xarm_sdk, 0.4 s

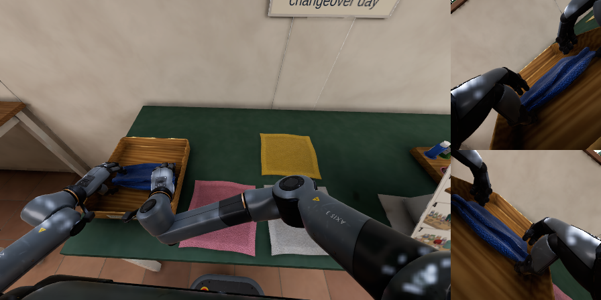R 448 254 43, 42 10 -90, 88 21 44, 52, tips 17 13 124, 27 81 125, 6 81 125, -16 81 121. L 439 432 40, 42 -9 -90, -89 16 -43, 52, tips 16 -12 124, 27 -81 125, 6 -81 125, -16 -81 121. Base. Head 4 50. Camera 127 6 628, 64 5 -77, 7 -100 0
right.set_servo_cartesian([448.4, 253.7, 43.2, 154.1, -0.1, 103.4])
right.set_gripper_position(460)
right.move_thumb(16.6, 12.6, 123.7)
right.move_index(26.7, 81.0, 124.5)
right.move_middle(5.6, 81.2, 124.7)
right.move_ring(-15.7, 81.3, 121.3)
left.set_servo_cartesian([438.7, 431.7, 40.2, -154.4, -0.4, -100.5])
left.set_gripper_position(463)
left.move_thumb(16.3, -12.3, 123.6)
left.move_index(26.7, -81.0, 124.7)
left.move_middle(5.6, -81.3, 124.6)
left.move_ring(-15.7, -81.1, 120.7)
base.move(0.0, 0.0, 0.0)
head.move(4.1, 50.0)

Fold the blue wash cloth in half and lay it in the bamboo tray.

right.set_servo_cartesian([448.1, 253.8, 71.6, 157.2, 0.1, 103.4])
right.set_gripper_position(505)
right.move_thumb(16.6, 10.5, 123.7)
right.move_index(26.7, 83.2, 124.5)
right.move_middle(5.6, 84.1, 124.6)
right.move_ring(-15.7, 83.5, 121.3)
left.set_servo_cartesian([438.4, 431.3, 68.1, -157.7, -0.4, -100.5])
left.set_gripper_position(501)
left.move_thumb(16.8, -9.8, 123.6)
left.move_index(26.7, -82.9, 124.7)
left.move_middle(5.6, -83.8, 124.6)
left.move_ring(-15.7, -84.0, 120.7)
base.move(-0.1, 0.0, 0.0)
head.move(4.2, 50.0)
